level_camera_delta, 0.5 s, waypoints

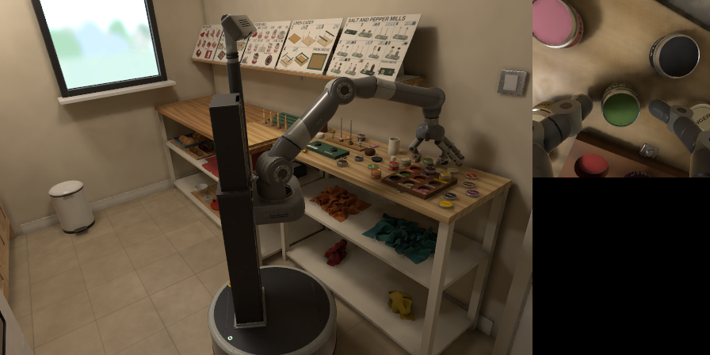R 673 639 1449, 9 99 10, 84 -3 -55, 61, tips 0 -43 176, 30 124 157, 0 41 178, -30 124 157. Base. Camera 675, -3 42 91, 100 8 0

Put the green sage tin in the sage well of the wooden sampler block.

R500499500500500500478t500512500i500500500m500488500r500500500 B500500500
